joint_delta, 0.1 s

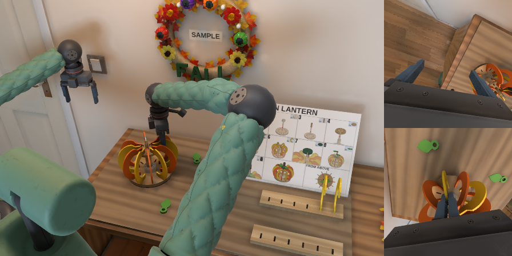R joints 124 3 -117 92 125 -68 118, 698 215 153, 0 0 -100, -69 -72 0, 4. L joints 118 78 -96 106 101 -109 54, 639 574 265, 0 0 -100, 42 -91 0, 110. Torso joints 516. Camera -173 -580 1022, 66 49 -57, 57 -82 -5

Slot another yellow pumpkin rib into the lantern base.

R498499499500499500500513
